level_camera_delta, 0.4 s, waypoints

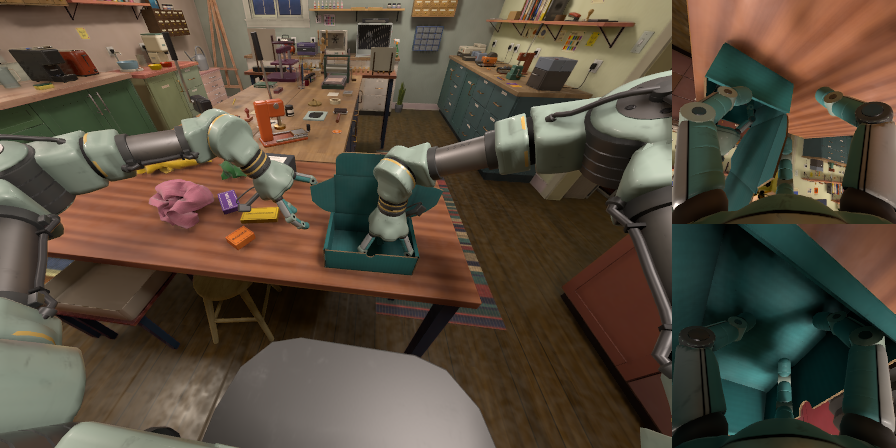R 119 452 375, 0 100 -1, -7 -1 -100, 72, tips 0 -44 147, 39 22 147, -38 22 147. L -79 360 443, 53 84 12, -76 40 51, 81, tips 0 48 147, 42 -24 147, -44 -22 147. Base. Camera 469, 0 68 73, 100 0 0

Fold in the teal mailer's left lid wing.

R500517499501499500511t500500501i501502502m485503502 L546498467505487510498t500500500i500500500m503498499 B500500500
